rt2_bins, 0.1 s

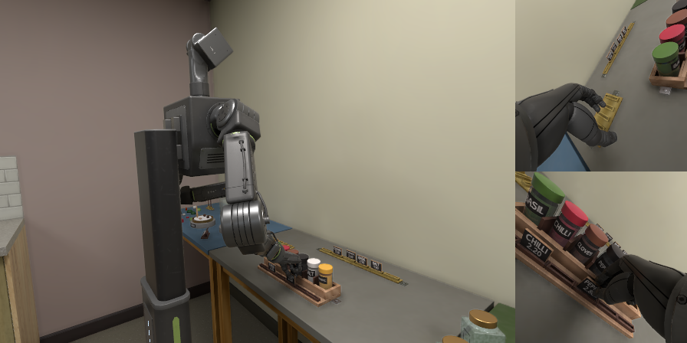R 276 -183 867, 19 -1 -98, 98 -2 19, 0, tips 12 36 104, 20 46 106, 6 46 105, -8 33 51, -15 28 52. L 372 167 957, 0 0 -100, -87 50 0, 45, tips 13 -10 105, 20 -68 105, 6 -68 106, -9 -34 55, -18 -33 50. Base. Camera -328 -899 1341, 55 83 -11, 83 -56 -3

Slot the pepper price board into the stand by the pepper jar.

0 128 128 128 128 128 128 253 128 128 128 128 128 128 128 128 128 128 128 128 128 128 128 128 128 128 128 128 128 112 128 128 128 128 128 128 128 128 128 128 128 128 128 128 128 128 128 128
